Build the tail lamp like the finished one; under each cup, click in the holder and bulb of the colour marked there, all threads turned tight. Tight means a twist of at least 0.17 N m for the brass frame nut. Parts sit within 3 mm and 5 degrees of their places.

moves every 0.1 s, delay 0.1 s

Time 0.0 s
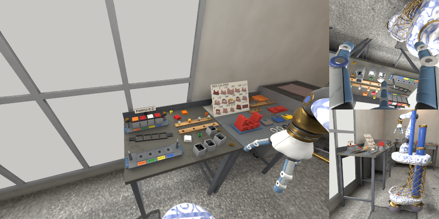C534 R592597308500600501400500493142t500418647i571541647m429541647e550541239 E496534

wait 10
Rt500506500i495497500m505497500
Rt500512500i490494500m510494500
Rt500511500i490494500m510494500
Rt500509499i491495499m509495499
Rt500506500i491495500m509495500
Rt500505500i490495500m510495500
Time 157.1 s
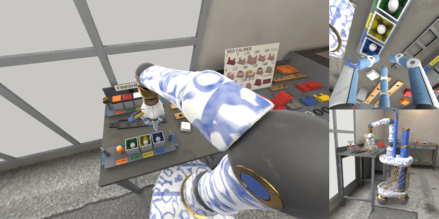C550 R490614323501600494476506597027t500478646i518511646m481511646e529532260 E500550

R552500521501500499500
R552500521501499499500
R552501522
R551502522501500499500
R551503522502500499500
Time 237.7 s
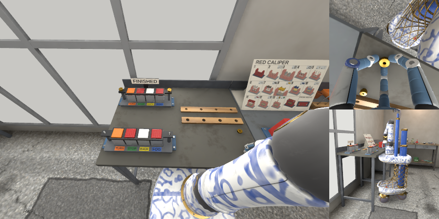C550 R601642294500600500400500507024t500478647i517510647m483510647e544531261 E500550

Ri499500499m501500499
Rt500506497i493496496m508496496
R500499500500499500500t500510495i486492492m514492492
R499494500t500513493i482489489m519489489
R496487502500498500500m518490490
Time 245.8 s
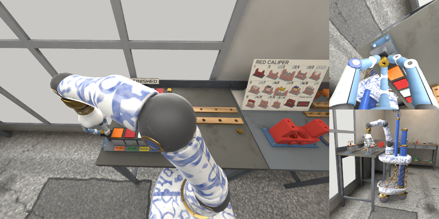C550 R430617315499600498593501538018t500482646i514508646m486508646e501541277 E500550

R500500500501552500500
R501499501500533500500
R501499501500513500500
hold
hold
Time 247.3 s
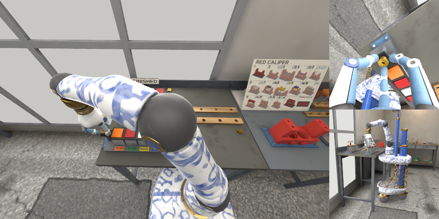C550 R430617316500600499580501561031t500475646i520512646m480512646e501541279 E500550

R500500500500446501500t500501500
R500500500500446500500
R500500500500445500500
R500500500500445500500e501500503
R500499500499446500500
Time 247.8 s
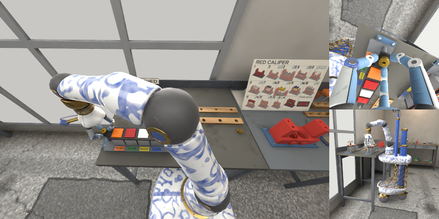C550 R430617315500600499504501600032t500476646i521512647m479512646e503541281 E500550

R500499500499446500500
R500500500500445500500
R500500500500446500500
R500500500500446500500
R500500500500445500500
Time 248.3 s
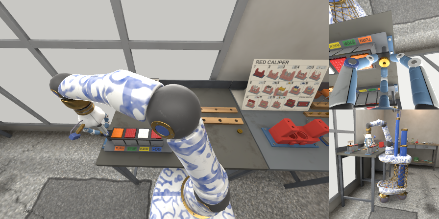C550 R430617315499600499419500559032t500476646i521512647m479512646e504542283 E500550

R501500500500446500500
R500500500500446500500
R500500500499446500500
R500500500500445500500
R500500500500445500500
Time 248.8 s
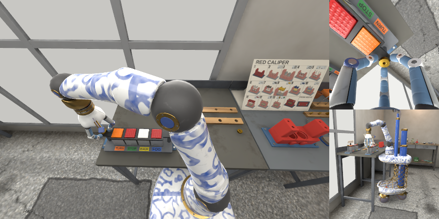C550 R430617316499600499406499466032t500476646i521512647m479512646e505542287 E500550

R500500500500445500500
R500500500500446500500
R501500500500446500500
R500500500500446500500
R500500500500445500500
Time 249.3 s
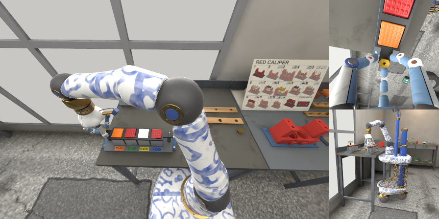C550 R430617316499600499476499403032t500476646i521512647m479512646e507543291 E500550

R500500500500445500500
R500500500500445500500
R500500500500446500500e502502507
R500500500500449500500
R500500499500467500500
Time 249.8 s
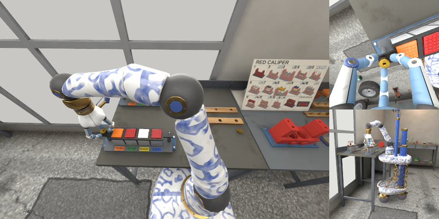C550 R430617316500600499567500426032t500476646i521512647m479512646e508544296 E500550

hold
hold
hold
R501499500499502500500t500504500i496497500m504498500
R501499500499505500500m508495500
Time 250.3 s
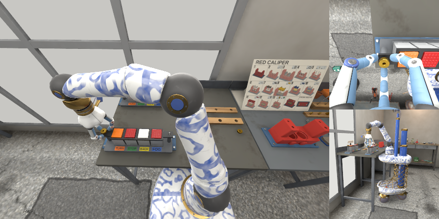C550 R430617315500600499586500449032t500476646i521512647m479512646e509545297 E500550

R500499500500511500500t500504500i495497500m504498500
R500499500500518500500t500504500i495498500m504498500
R500499500500533500500t500504500i496498500m499500500
R500500500500546500500t500501500i499500499m501499499
R500500500500552500500t500505497i491495495m509494495
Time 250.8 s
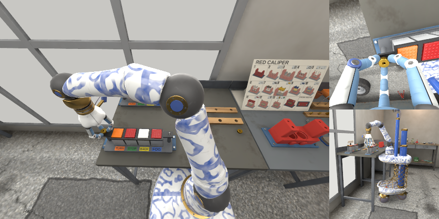C550 R430616315499600498561499421022t500481647i516509647m483510647e508544294 E500550

R500500500500554500500t500512494i483491490m518489490
R500499500500555499500t500516491i477488486m522487486
R500499500500555499500t500515492i478490487m521487487
R500499500501555500500
R501499500501554500500t500514493m519486488
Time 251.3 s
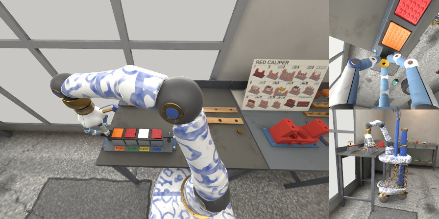C550 R430617315500600498478498403018t500483645i515507646m486510646e507543291 E500550

R501499500500555500500
R500499501500554500500i478491487
R500498500500555500500
R501498501500555500500
R501499501500555500500
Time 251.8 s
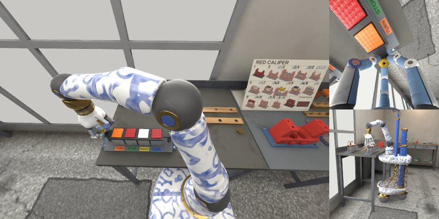C550 R430617315499600499407499464018t500483645i515507646m485509646e505542287 E500550

R501499501500554499500
R501498500500554499500
R501498500500554500500
R501498500500554500500
R501498501500555500500i477492487m519486488
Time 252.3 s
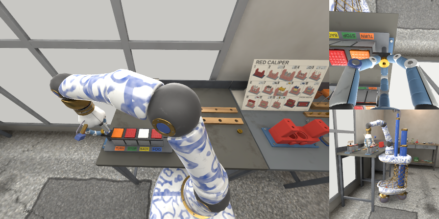C550 R430617315499600498424500565018t500483645i515507646m485510646e504542283 E500550

R501499501500555500500
R501498500500554500500
R501498500500554499500
R501499500500555499500
R501499500500555500500
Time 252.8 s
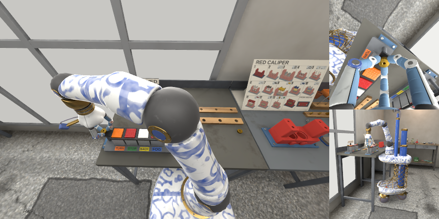C550 R430617315499600498502502600018t500482646i514508646m485509646e503541281 E500550

R502498500501554500500
R501498500500554500500
R501498500500555499500
R501498499500555499500t500516492i480490487
R501499499500555500500e496500490
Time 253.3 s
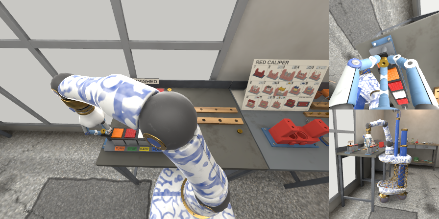C550 R430617315499600498584501554018t500482646i514509646m485508646e501541278 E500550

R501498499500554500500
R501498499500551500500
R500498500500532500500
R500498500501513500500i481490488
hold
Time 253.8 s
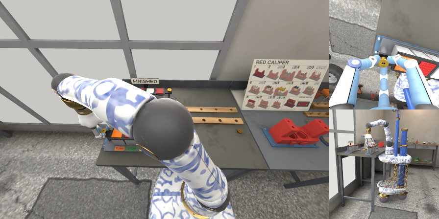C550 R430617315499600498596500471018t500482646i513509646m484508646e499542275 E500550

hold
hold
Ri481489489m521488487
R500497499
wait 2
R501497500500498500500t500512494i485491491m516491491
R500497500500495500500t500504498i495497497m506497497
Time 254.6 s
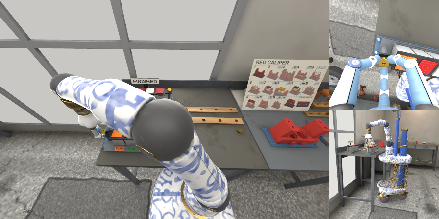C550 R430617315499600499595500469018t500482646i514509646m485508646e499542274 E500550

R500497499500489500500t500499500i501500500m499500500
R501498499500482500500t500499500i501501500m499500500
R501498500500467500500t500498500i501500500m499501500
R500500500499454500500t500498500i501501500m499502500
R500500500499447500500t500497499i503501499m497502499
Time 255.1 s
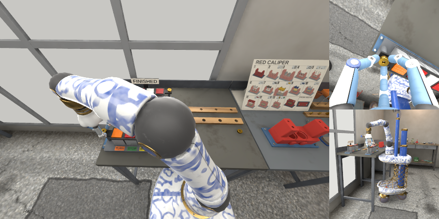C550 R430616315499600499600501506024t500479646i516510647m483509647e500541275 E500550

R500500500500446500500t500498500
R501500500500446500500i504502500m497501500
R501500500500446500500t500499501m498501501
R500500500500445500500
R500500500500446500500i501500500m499501500
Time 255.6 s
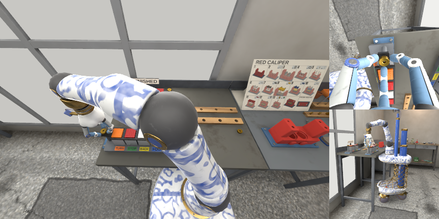C550 R430616315500600499551501586031t500477646i520512646m479511647e501541278 E500550

R500500500499446500500t500499500
R500500500499446500500
R500500500500446500500
R500500500500446501500
R500500500500446500500
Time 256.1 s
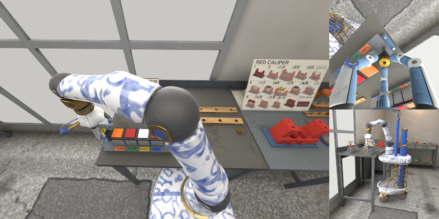C550 R430616315500600499457501590032t500475647i521512646m479512646e503541282 E500550

R500500500499446500500
R500500500499445500500
R501499500500445500500
R500499500500445500500
R500500500500446500500
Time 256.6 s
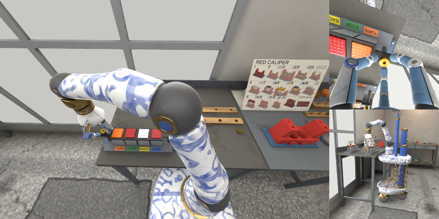C550 R430616315500600499400500505033t500475647i521512646m479512646e505542286 E500550

R500500500500446500500
R500500500500446500500
R500500500500446500500
R500500500500445500500
R500500500499446500500
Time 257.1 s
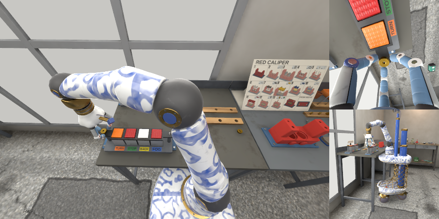C550 R430616315500600499433499426033t500475647i521512646m479512646e506542289 E500550

R500500500499446500500e502501505
R500500500500446501500
R500499500500446501500
R500500500500446500500
R500500500500446500500
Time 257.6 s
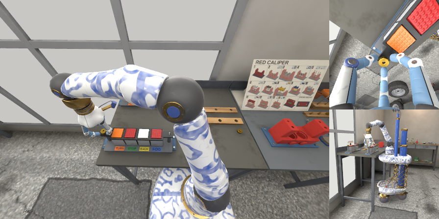C550 R430616315499600499532499405033t500475647i521512646m479512646e507543293 E500550

R501500500500445500500
R501500500500449500500
R500500500500467500500
hold
hold
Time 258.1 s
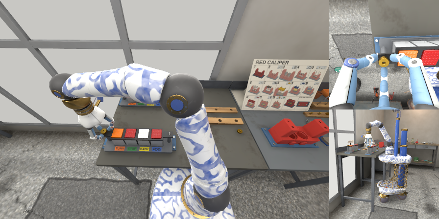C550 R430616315500600499585500447033t500475647i521512646m479512646e509545296 E500550

hold
hold
R500500500
R500501500
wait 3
R501500500500502500500t500505500i496498500m504498500
R501501500500504500500m508495500
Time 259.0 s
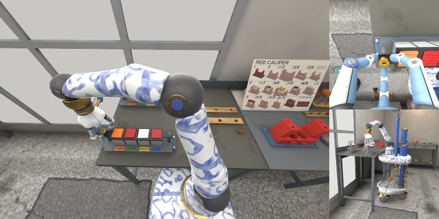C550 R430617315500600499585500447033t500475647i521512646m479512646e508545297 E500550

R500500500500510500500t500505500i496498500m504498500
R500500500500518500500t500505500i496498500m504498500
R500500500500533500500t500500499i496498500m500500499
R500500500500546500500t500501500i498499500m501499500
R500499500500553500500t500507497i493496496m509494496
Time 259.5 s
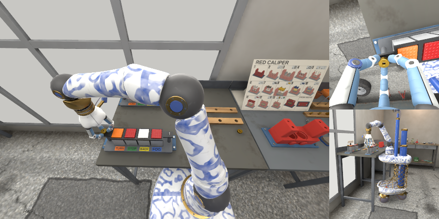C550 R430617315500600499567499425022t500481647i516509647m483510647e508544295 E500550

R500499500500554500500t500514494i485492491m517490491
R500499500500554500500t500518491i479489487m522486486
R500499500500554500500i480490488
R501499500500555500500m520486487
R501499500500554499500
